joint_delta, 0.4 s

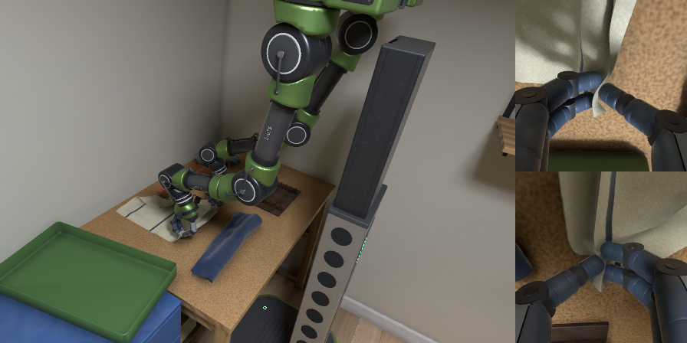R joints -26 13 59 10 -104 17, 424 -36 49, 11 1 -99, 98 16 11, 0, tips 0 -5 142, 12 8 145, -12 8 144. L joints -4 3 72 3 -108 6, 410 191 49, 10 0 -99, -99 -2 -10, 0, tips 0 6 142, 12 -8 144, -12 -11 145. Torso joints 838. Base. Camera -210 935 939, 37 -77 -52, -86 -50 13

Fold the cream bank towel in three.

R501453610510482538500t500514492i500486494m500489495 L503468581489490485500t500485492i500513494m500514494 B500500500
